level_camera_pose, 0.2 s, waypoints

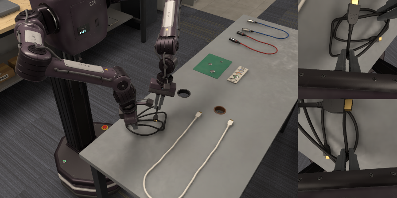R -56 911 855, 16 98 15, 7 14 -99, 6. L 41 885 946, -19 96 -19, -98 -17 11, 6. Base. Camera 956, 0 66 75, 100 0 0
R486728464516598515507514401006 L510721487481596481402483511006 B500500500

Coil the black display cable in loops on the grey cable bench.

R485728464516598515501515401000 L510722488481597482405487527000
